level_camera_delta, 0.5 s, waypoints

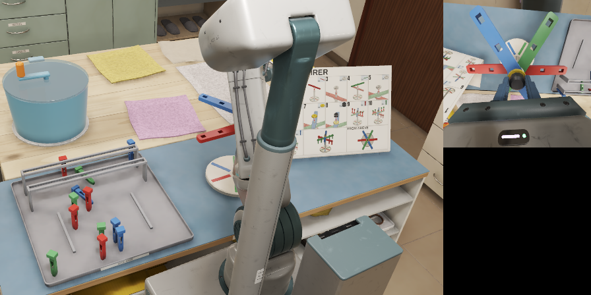R 158 802 1273, 0 100 0, -80 -1 -60, 33. Base. Camera 1901, 6 60 80, 99 -10 0

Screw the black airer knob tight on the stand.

R497503500499500501515 B500500501
